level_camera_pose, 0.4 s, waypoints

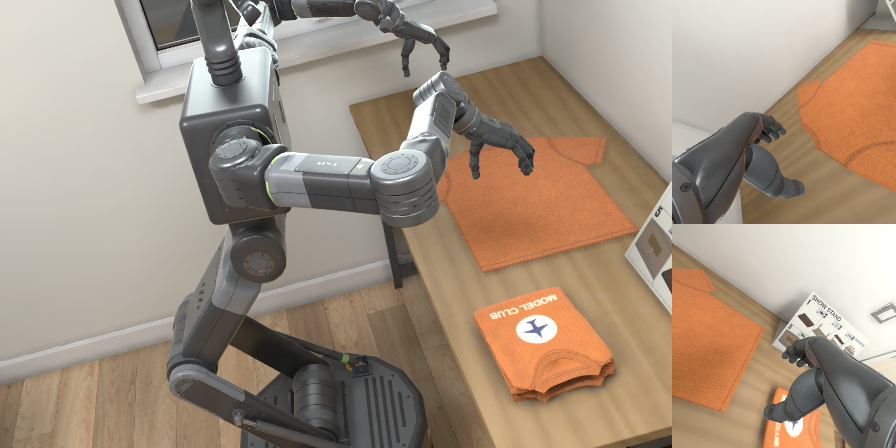R 161 902 1324, 0 100 0, 100 0 8, 78, tips 15 0 124, 21 93 126, 4 94 125, -12 94 122, -28 97 106. L 58 907 1827, 0 100 0, -100 0 -7, 78, tips 15 0 124, 21 -93 126, 4 -94 125, -12 -94 122, -28 -97 106. Base. Camera 1174, -11 59 80, 98 19 0
R540725581500600500600500508078t500500500i500500500m500500500r500500500l500500500 L514727707500600500400500493078t500500500i500500500m500500500r500500500l500500500 B500500500

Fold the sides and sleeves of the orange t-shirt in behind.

R538737583500600500600500505043t500519500i500482500m500480500r500480500l501482503 L508737697500600500400500495043t500481500i500518500m500520500r500519500l500518503
